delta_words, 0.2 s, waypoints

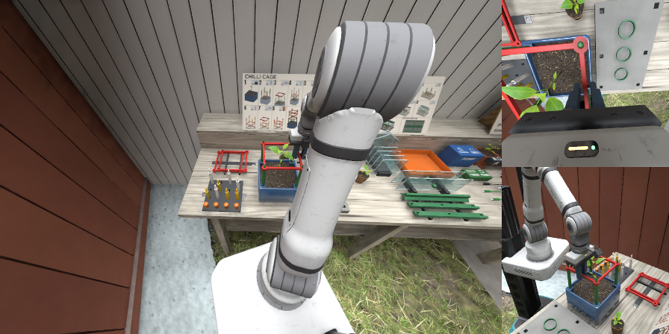R 206 496 515, 0 100 -1, 100 0 -2, 18. Base. Head -18 48. Camera 735, 0 74 67, 100 0 0

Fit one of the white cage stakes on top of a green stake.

R up 18 tipaway 0 E501500
